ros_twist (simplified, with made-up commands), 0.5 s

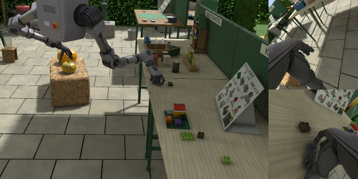R 533 -340 5, 0 -1 -100, -6 -100 1, 30, tips 15 15 109, 24 76 110, 5 43 72, -11 40 64, -27 38 58. L 344 484 25, 0 0 -100, -100 0 0, 96, tips 15 12 123, 26 -105 124, 5 -106 125, -16 -106 122, -40 -102 103. Base. Camera -1043 -1509 819, 69 60 -40, 67 -74 4

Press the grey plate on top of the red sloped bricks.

right_twist: {linear: {x: -0.001, y: -0.002, z: 0.043}, angular: {x: 0.00, y: 0.00, z: 0.00}}
right_gripper: {position: 0.015}
right_thumb: {thumb_x: 0.000, thumb_y: 0.000, thumb_z: 0.000}
right_index: {index_x: 0.000, index_y: -0.002, index_z: 0.000}
right_middle: {middle_x: 0.000, middle_y: 0.000, middle_z: -0.008}
right_ring: {ring_x: 0.000, ring_y: 0.000, ring_z: -0.008}
right_little: {little_x: 0.000, little_y: 0.000, little_z: -0.006}
left_twist: {linear: {x: 0.000, y: 0.000, z: 0.000}, angular: {x: 0.00, y: 0.00, z: 0.00}}
left_gripper: {position: 0.096}
left_thumb: {thumb_x: 0.000, thumb_y: 0.000, thumb_z: 0.000}
left_index: {index_x: 0.000, index_y: 0.000, index_z: 0.000}
left_middle: {middle_x: 0.000, middle_y: 0.000, middle_z: 0.000}
left_ring: {ring_x: 0.000, ring_y: 0.000, ring_z: 0.000}
left_little: {little_x: 0.000, little_y: 0.000, little_z: 0.000}
cmd_vel: {linear: {x: 0.000, y: 0.000}, angular: {z: 0.000}}
